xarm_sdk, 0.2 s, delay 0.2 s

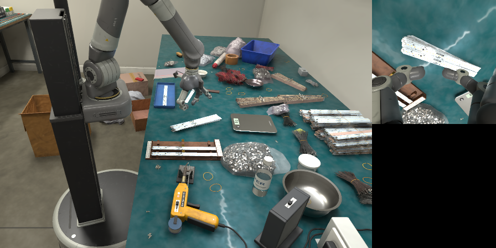R 446 -47 115, 2 3 -100, 85 52 3, 32, tips 0 -29 158, 30 125 157, 0 26 160, -30 125 157. Base. Camera 40 -1093 727, 30 79 -54, 95 -32 5
arm.set_servo_cartesian([446.5, -46.7, 114.6, 178.1, -1.1, 121.3])
arm.set_gripper_position(178)
arm.move_thumb(0.0, -29.2, 158.2)
arm.move_index(30.3, 124.9, 156.9)
arm.move_middle(0.0, 26.0, 160.5)
arm.move_ring(-30.3, 124.7, 157.1)
base.move(0.0, 0.0, 0.0)

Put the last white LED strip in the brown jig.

arm.set_servo_cartesian([490.0, 65.0, 114.1, 176.9, -1.5, 97.6])
arm.set_gripper_position(181)
arm.move_thumb(0.0, -29.4, 158.2)
arm.move_index(30.3, 124.1, 157.4)
arm.move_middle(0.0, 26.2, 160.4)
arm.move_ring(-30.3, 123.9, 157.4)
base.move(0.2, 0.0, 0.0)
